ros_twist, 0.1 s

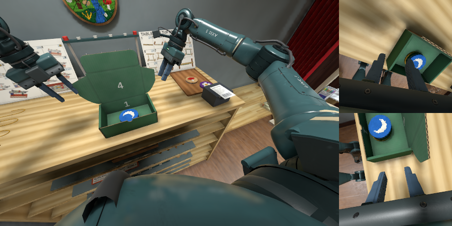R 554 -190 186, 0 47 -88, 100 0 0, 35. L 554 174 188, 4 -23 -97, 31 -92 23, 40. Base. Camera 103 -32 429, 65 -28 -71, -39 -92 0

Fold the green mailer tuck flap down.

right_twist: {linear: {x: 0.131, y: 0.013, z: 0.023}, angular: {x: 0.41, y: 0.12, z: -0.06}}
right_gripper: {position: 0.035}
left_twist: {linear: {x: -0.005, y: 0.029, z: 0.028}, angular: {x: -0.56, y: 0.74, z: 0.55}}
left_gripper: {position: 0.040}
cmd_vel: {linear: {x: 0.000, y: 0.000}, angular: {z: 0.00}}
